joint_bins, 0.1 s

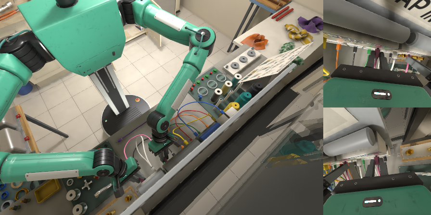R joints 95 42 -114 100 -114 43 -104, 684 -175 215, 48 24 -84, 0 -96 -27, 15. L joints 90 16 -107 89 -120 52 -90, 686 -38 214, 49 -24 -84, -1 -96 27, 15. Torso joints 786. Base. Camera 756 -107 923, -35 28 -89, 63 78 0

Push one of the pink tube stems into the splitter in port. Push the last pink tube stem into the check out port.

128 128 128 127 129 128 127 0 127 127 128 126 129 127 126 0 128 128 128 128
